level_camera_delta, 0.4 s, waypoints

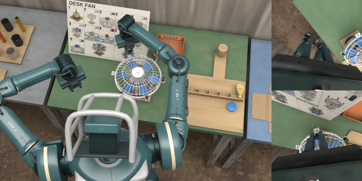R -84 1406 888, 0 100 0, 94 0 34, 14. L -314 1346 663, -1 100 1, 88 0 47, 29. Base. Camera 1574, -3 90 43, 100 4 0

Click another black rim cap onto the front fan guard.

R500504501500500500486 L500500500 B500500500
